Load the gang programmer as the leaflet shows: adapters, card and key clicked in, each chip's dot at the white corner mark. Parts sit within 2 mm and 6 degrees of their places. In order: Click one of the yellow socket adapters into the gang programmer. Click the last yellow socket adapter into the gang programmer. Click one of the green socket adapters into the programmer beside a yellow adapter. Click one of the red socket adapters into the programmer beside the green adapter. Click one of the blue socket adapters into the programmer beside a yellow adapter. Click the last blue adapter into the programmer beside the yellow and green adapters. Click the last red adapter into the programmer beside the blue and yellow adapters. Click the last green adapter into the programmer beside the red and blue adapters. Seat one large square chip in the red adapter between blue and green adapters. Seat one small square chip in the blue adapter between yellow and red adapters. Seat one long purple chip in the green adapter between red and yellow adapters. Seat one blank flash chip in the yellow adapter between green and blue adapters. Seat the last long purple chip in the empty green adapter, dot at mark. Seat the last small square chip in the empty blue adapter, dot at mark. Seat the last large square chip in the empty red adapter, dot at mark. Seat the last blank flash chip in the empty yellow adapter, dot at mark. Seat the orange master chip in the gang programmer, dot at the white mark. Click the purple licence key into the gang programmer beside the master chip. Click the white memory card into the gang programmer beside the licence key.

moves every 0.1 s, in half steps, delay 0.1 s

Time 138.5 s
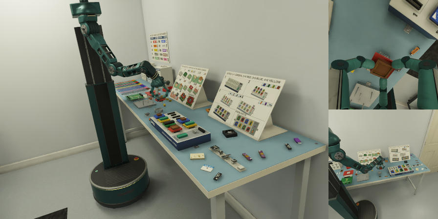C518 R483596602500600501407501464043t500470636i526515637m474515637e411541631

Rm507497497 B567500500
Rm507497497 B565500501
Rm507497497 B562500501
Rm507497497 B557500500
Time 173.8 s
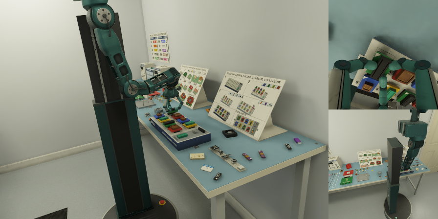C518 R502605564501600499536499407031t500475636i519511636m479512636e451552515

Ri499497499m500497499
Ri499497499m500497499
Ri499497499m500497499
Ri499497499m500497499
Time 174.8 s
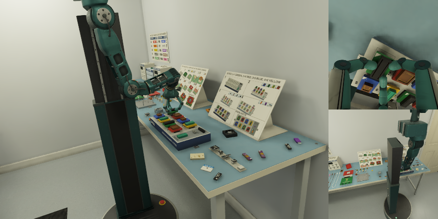C518 R502606564501600499536499407031t500475636i519511636m480512636e450552515

R500504500500498500500i499497499m500497499
R500504500i499497499m500497499
R503504501i499497499m500497499
R503504501i499497499m500498500
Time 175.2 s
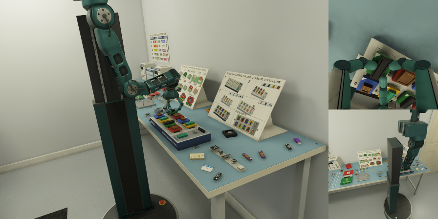C518 R502607564501600499536499407030t500475636i519511636m480512636e450552515

R500506500i499497499m500498500
R498508501i499497499m500498500
R497512499i499497499m500498500
R497516499i499497499m500498500
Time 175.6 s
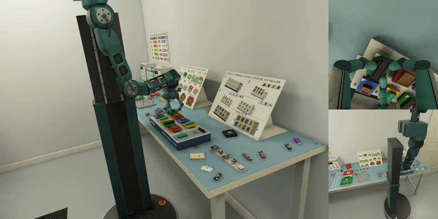C518 R502608564501600500536499407030t500475636i519511636m480512635e451552515

R499518498i499497499m500498500
R499520498i498497499m500498500
R499524498i499497500m500498501
R500524500i498497500m500498501
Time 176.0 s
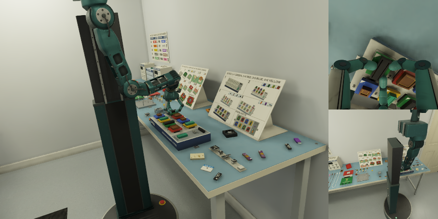C518 R502609564501600500536500407030t500475635i519511635m479512635e451552515

R500526500i497498499m502499500
R497528499
R497530499
hold
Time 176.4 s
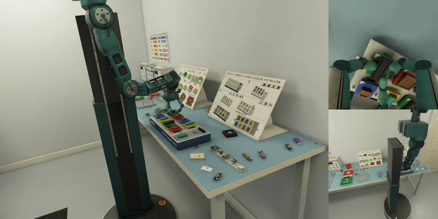C518 R502609564502600501536500407031t500475634i520511634m479512634e451552515

hold
R497520499
R497510499
R497500499
R497492499t500502501i498499500
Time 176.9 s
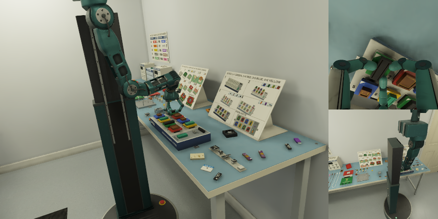C518 R502609564501600500536500407030t500475634i519511635m479512634e451552515

R497492499t500501499i499500499m501500499
Rt500500498i501500499m499500499
Rt500499498i501501499m498501499
R500498500t500498498i502501499
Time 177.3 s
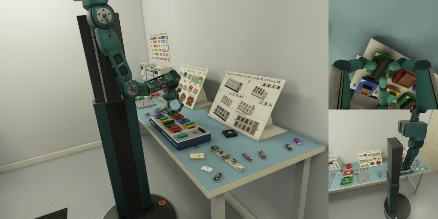C518 R502608564501600499536499407031t500474636i520511635m480512635e450553515

Ri502501500m497501500
Rt500498500i503502500
Rt500499501i503502501m498501501
Rt500499502i503502501m498501501
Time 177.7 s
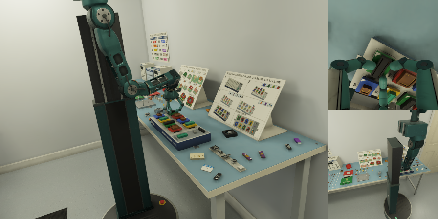C518 R502608564501600499536499407036t500472634i522513635m477513635e450552515

Rt500499502
Ri502501501m498501501
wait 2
R500486500
R503474497500504500500t500498500i501501500m499501500
